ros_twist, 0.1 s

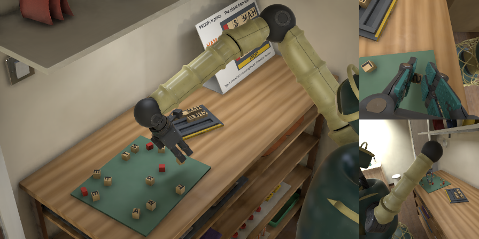R 613 -1 90, -23 -45 -87, -89 46 0, 21. Base. Camera -11 1078 1150, 41 -69 -60, -86 -51 0

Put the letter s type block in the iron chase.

twist: {linear: {x: 0.120, y: -0.241, z: 0.019}, angular: {x: 0.00, y: 0.00, z: 0.00}}
gripper: {position: 0.013}
cmd_vel: {linear: {x: 0.000, y: 0.000}, angular: {z: 0.00}}
